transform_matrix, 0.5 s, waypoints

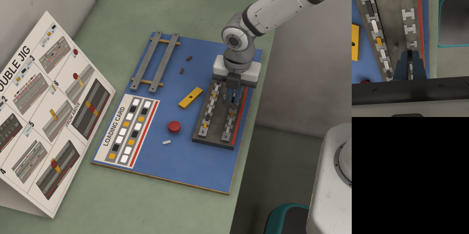R 421 -68 77, 1 0 -100, -100 -3 -1, 7. Camera 269 738 991, 23 -59 -77, -94 -33 -3
matrix: 0.033 -0.999 0.007 0.421 -0.999 -0.033 -0.003 -0.068 0.003 -0.007 -1.000 0.077; gripper: 0.007

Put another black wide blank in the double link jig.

matrix: 0.062 -0.998 0.006 0.417 -0.998 -0.062 0.004 -0.066 -0.004 -0.006 -1.000 0.053; gripper: 0.000
